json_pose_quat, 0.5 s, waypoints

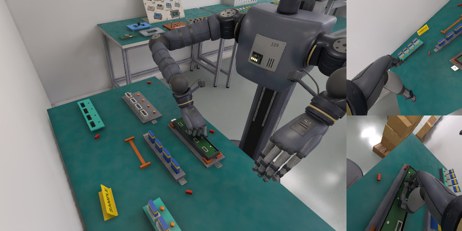R 442 -38 29, 0 -2 -100, 9 100 -2, 10, tips 18 29 106, 18 64 108, 6 45 63, -10 42 56, -22 42 51. L 504 276 225, 0 0 -100, -97 22 0, 96, tips 15 12 123, 21 -106 124, 4 -106 125, -13 -107 122, -28 -104 102. Base. Camera 919 356 646, -51 -57 -64, -75 66 1
{"right": {"position": [0.442, -0.038, 0.029], "rotation": [0.002, -0.046, -0.999, 0.008], "gripper": 0.010, "thumb": [0.018, 0.029, 0.106], "index": [0.018, 0.064, 0.108], "middle": [0.006, 0.045, 0.063], "ring": [-0.010, 0.042, 0.056], "little": [-0.022, 0.042, 0.051]}, "left": {"position": [0.504, 0.276, 0.225], "rotation": [0.002, -0.623, 0.782, 0.000], "gripper": 0.096, "thumb": [0.015, 0.012, 0.123], "index": [0.021, -0.106, 0.124], "middle": [0.004, -0.106, 0.125], "ring": [-0.013, -0.107, 0.122], "little": [-0.028, -0.104, 0.102]}, "base": [0.000, 0.000, 0.000]}

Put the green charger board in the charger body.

{"right": {"position": [0.442, -0.038, 0.022], "rotation": [-0.003, -0.046, -0.999, 0.009], "gripper": 0.000, "thumb": [0.018, 0.032, 0.105], "index": [0.018, 0.059, 0.106], "ring": [-0.011, 0.043, 0.055], "little": [-0.021, 0.041, 0.051]}, "left": {"position": [0.505, 0.276, 0.225]}}
